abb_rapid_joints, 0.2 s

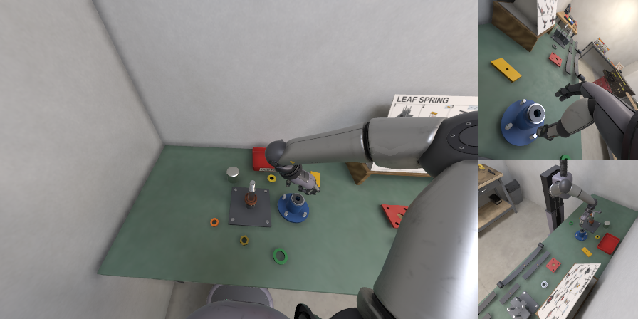R joints 135 23 34 112 106 84 -11, 436 -182 167, 12 -5 -99, -24 -97 2, 64, tips 13 2 105, 20 78 106, 5 79 106, -9 34 56. Torso joints 836. Base. Head 4 49. Camera 129 3 646, 66 5 -75, 7 -100 0
MoveAbsJ [134.7,23.0,34.1,112.5,106.5,84.5,-10.5], vmax, fine, tool0;
g_MoveTo 64.0;
Set_thumb [12.8,1.6,104.6];
Set_index [19.7,77.7,105.6];
Set_middle [5.1,78.7,105.6];
Set_ring [-8.8,34.1,55.6];
Set_torso [835.7];
Set_base [0.0,0.0,0.0];
Set_head [4.3,48.6];

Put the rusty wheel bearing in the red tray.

MoveAbsJ [139.3,13.7,42.0,114.2,110.3,86.9,2.2], vmax, fine, tool0;
g_MoveTo 49.8;
Set_thumb [12.8,6.6,104.6];
Set_index [19.8,75.7,105.6];
Set_middle [5.1,75.7,104.6];
Set_ring [-7.8,34.1,55.6];
Set_base [-0.1,0.1,0.0];
